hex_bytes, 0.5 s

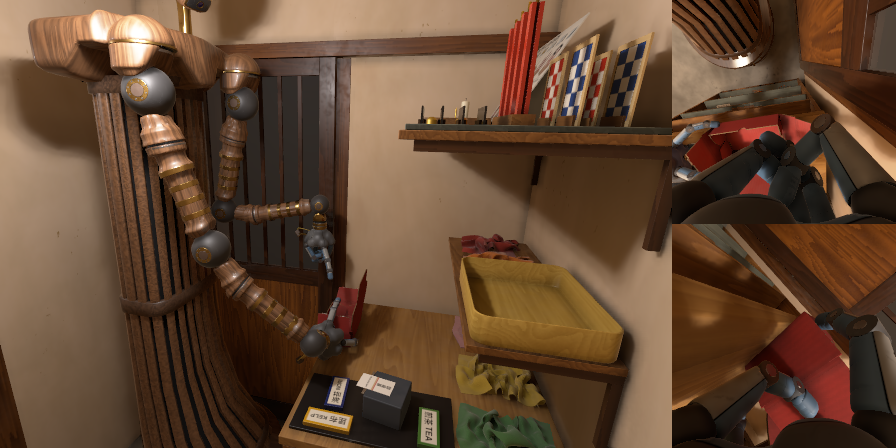R 6 774 1196, 22 48 85, 12 -88 47, 83, tips 0 38 117, 71 1 181, 0 140 160, -76 1 183. L -62 599 1465, 0 100 0, -36 0 93, 119, tips 0 -2 94, -16 -3 84, 0 -140 160, 24 1 132. Base. Camera 1624, 0 26 96, 100 -2 0

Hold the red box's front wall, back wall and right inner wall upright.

800800800800800800939800800800800800800800800800800800800800800800800800800074800C9B8D1B587E1FF67F897C8EF144800AD0800800800
